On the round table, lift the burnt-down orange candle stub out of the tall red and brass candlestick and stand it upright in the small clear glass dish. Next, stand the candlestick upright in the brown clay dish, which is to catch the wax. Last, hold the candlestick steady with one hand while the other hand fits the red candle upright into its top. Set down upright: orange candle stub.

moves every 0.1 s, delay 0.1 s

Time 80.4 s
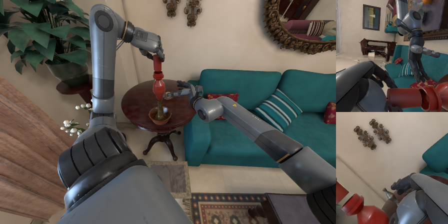C543 R508580376413518547547500588096t517487622i529606623m506607625r482607621e583570256 L489545386532570564406512533019t516480623i525434625m506455563r487458557e433590332

R496500502t500504501i500496501m500495500r500495500
R489500506
R480501511i500496501m500495500r500495500 L500500500
R474502515t500506501i499494500m500495500r500495500
R471503516t500508501m500495500r500495500e470493516
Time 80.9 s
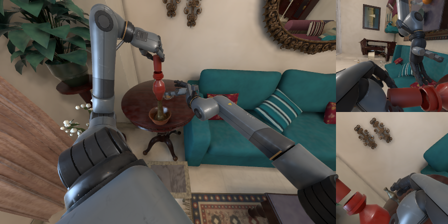C543 R504580378413517547547500588094t517491623i529602625m506602625r482602621e578570259 L489545386531570564406512533020t518481624i525434625m506455563r486457557e433590332

R472504516i500495500m500495500r500495500e468488516
R477504513t500505500i500495500m500495500r500495500e471486514
R483503510t500503500i499494500m500495500r500495500e476488510
R490502506t500503500m500495500r500495500e485494505
R496500503t500504500i500495500m500495500r500495500e493498501
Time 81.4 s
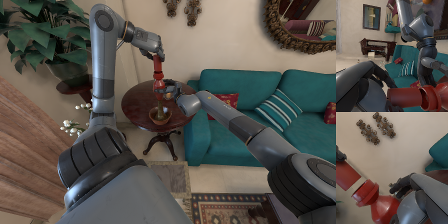C543 R491582385413518546547500588077t517500624i528593625m506595625r483594621e564563266 L489545386531570564406512533020t518481624i525434625m506455563r486457557e433590332

Ri499495500m500495500r500495500e498500500
Rt500504500i499495500m500495500r500495500e500499500
Rt499504500i500495500m500495500r500495500e500499500
Ri500495500m500495500r500495500e500500500
Rt500503500i500495500m500495500r500495500e500500500 Lt501486497
